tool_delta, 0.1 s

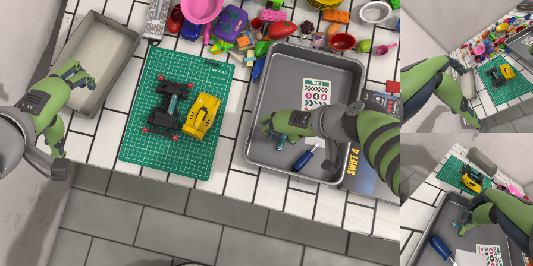R 192 887 183, 7 100 -2, -92 7 39, 26, tips 15 21 147, 23 62 144, 6 62 144. L -210 633 155, 0 100 0, -24 0 -97, 118, tips 15 27 141, 23 -110 144, 6 -110 144. Camera 1480, 0 98 21, 100 0 0

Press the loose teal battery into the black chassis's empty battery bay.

R500500503501500501501t500500500i500500500m500500500 L500500500500500500500
